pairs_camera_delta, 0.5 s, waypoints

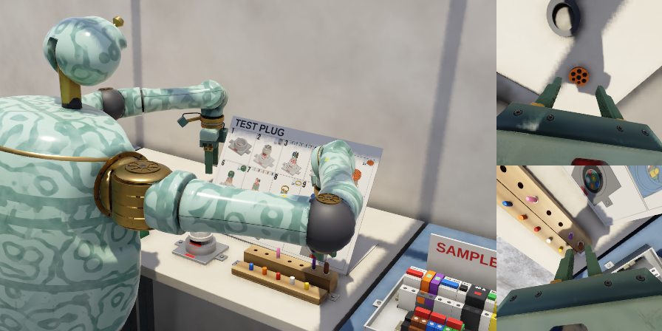R 166 185 1331, -2 93 37, 89 -15 42, 22. L -107 -2 1821, -3 93 38, 16 -37 92, 65. Base. Camera 748, 2 -93 -37

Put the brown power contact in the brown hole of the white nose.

R: position x=+5 y=+27 z=+9 rotation rx=+0.0 ry=+0.3 rz=-0.3 | L: position x=+0 y=+1 z=-1 rotation rx=+0.0 ry=-0.3 rz=-0.1 | base forward=+0 left=+0 turn_left=+0.0
